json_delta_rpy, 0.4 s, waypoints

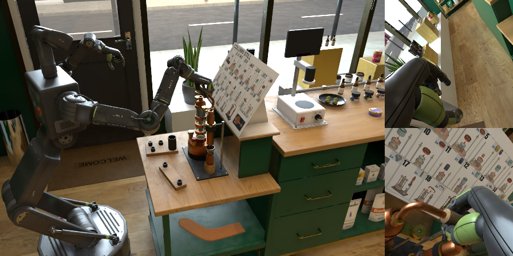R 622 -369 398, 16 -11 -98, 89 -43 19, 0, tips 15 43 122, 24 53 124, 5 53 122, -10 43 56, -22 42 51. L 470 305 383, 18 -3 -98, -97 17 -18, 31, tips 15 -15 124, 15 -78 125, 6 -43 74, -10 -40 66, -21 -39 59. Base. Camera -275 -1538 1074, 50 71 -50, 82 -58 -1

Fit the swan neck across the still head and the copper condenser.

{"right": {"position": {"x": 2.0, "y": -0.9, "z": -0.6}, "rotation": {"roll": -3.0, "pitch": -7.7, "yaw": -5.4}, "thumb": {"thumb_x": 1.2, "thumb_y": 6.3, "thumb_z": -2.4}, "index": {"index_x": -1.3, "index_y": -4.3, "index_z": -1.4}, "middle": {"middle_x": 0.0, "middle_y": -3.1, "middle_z": -1.9}, "ring": {"ring_x": -0.3, "ring_y": -0.6, "ring_z": 0.1}, "little": {"little_x": 0.4, "little_y": 0.0, "little_z": 0.0}}, "left": {"position": {"x": 0.3, "y": 0.6, "z": -0.2}, "rotation": {"roll": -0.1, "pitch": 0.0, "yaw": 0.0}, "grip": 0.33, "thumb": {"thumb_x": 0.1, "thumb_y": -0.6, "thumb_z": 0.0}, "index": {"index_x": 0.2, "index_y": -0.9, "index_z": 0.0}, "middle": {"middle_x": 0.0, "middle_y": -0.3, "middle_z": -0.6}, "ring": {"ring_x": 0.0, "ring_y": -0.9, "ring_z": -0.5}, "little": {"little_x": 0.2, "little_y": 0.0, "little_z": -0.3}}, "base": {"forward": 0.1, "left": 0.1, "turn_left": 0.1}}
